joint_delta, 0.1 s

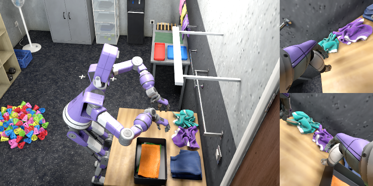R joints 100 43 -83 106 41 -71 67, 573 -126 906, 3 0 -100, 100 3 3, 32, tips 15 23 124, 21 69 125, 4 69 125, -13 70 121. L joints 126 30 -118 100 50 -58 90, 588 81 902, 3 0 -100, -100 -2 -3, 30, tips 15 -25 124, 20 -69 125, 4 -72 125, -12 -73 121. Torso joints 417. Base. Camera 391 -1412 2391, 0 75 -66, 100 2 2

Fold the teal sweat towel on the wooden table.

R499438494441478521494496t500502500i500498500m500499500r500499500 L490518488449491534480506t500504501i501497501m500500501r500500500 B500500500
